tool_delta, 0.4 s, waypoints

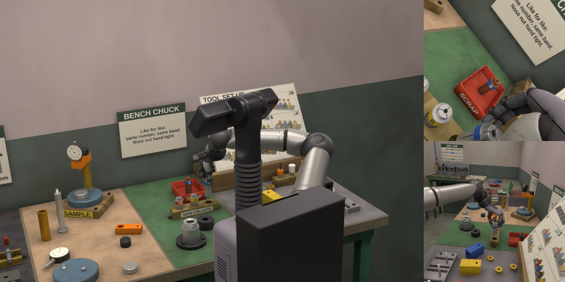R -47 760 1738, 0 100 0, -39 0 92, 19, tips 13 22 104, 20 53 105, 5 55 106, -8 34 53. Base. Camera 867, -1 34 94, 100 4 0

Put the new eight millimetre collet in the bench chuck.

R547436460500500491485t502525491i498488496m500485494r500500497 B500500500
